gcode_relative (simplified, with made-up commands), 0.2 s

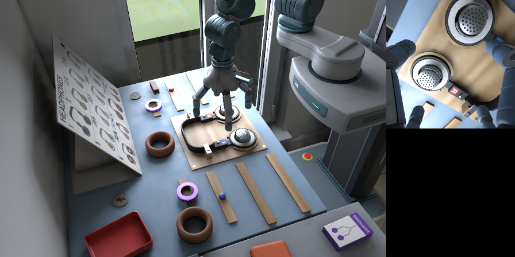R 415 -31 63, -1 0 -100, 99 -15 0, 141, tips 0 -80 158, 81 0 158, 0 80 158, -81 0 158. Camera 716 716 768, -19 -69 -70, -95 31 -5

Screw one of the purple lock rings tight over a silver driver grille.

G91 G1 X30.5 Y37.7 Z0.7 A0.0 B0.1 C9.5 S121.4
M100 (thumb) 0.0 5.8 -0.1
M100 (index) -7.2 0.0 -0.1
M100 (middle) 0.0 -8.2 -0.2
M100 (ring) 8.3 0.0 -0.3
